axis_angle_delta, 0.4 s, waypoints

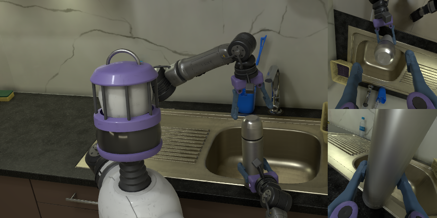R 517 205 936, 29 95 -9, 96 -29 0, 65. L 516 200 1152, 9 -7 -99, -97 23 -10, 100. Camera -244 -883 1900, 35 81 -48, 89 -45 -11

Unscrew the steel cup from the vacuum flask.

right position: 0.0 0.0 0.1; rotation: -0.90 -0.37 0.23 0.2; gripper: 5.5
left position: 0.0 0.1 -0.1; rotation: 0.11 0.03 -0.99 48.3
